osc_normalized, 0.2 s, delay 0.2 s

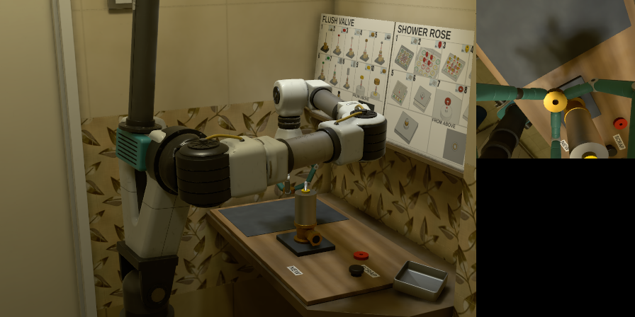R 495 151 111, -1 -1 -100, 36 -93 1, 26, tips 0 -19 167, 16 10 167, -17 10 167. Camera -503 -1278 727, 49 83 -27, 86 -51 -2

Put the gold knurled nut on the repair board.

[0.007, 0.056, -0.218, 0.000, 0.000, 0.000, 0.88, 0.000, 0.000, 0.000, 0.000, 0.000, 0.000, 0.000, 0.000, 0.000]
